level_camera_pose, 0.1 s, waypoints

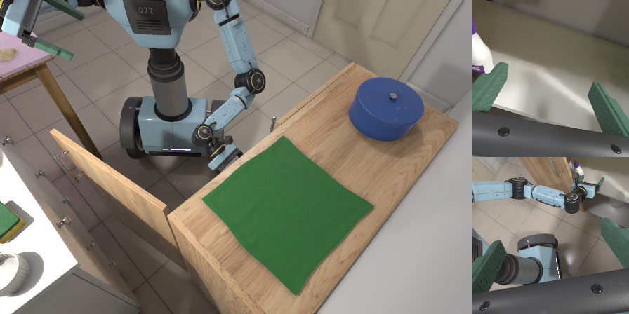R -368 432 627, 76 64 14, -1 22 -97, 110. L 67 908 519, 72 40 -57, -62 -1 -79, 94. Camera 1512, 4 83 56, 100 -4 0
R408608407576564514499522403110 L517727380572540443438499421094

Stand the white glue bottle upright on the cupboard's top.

L519727380578542454450498413082
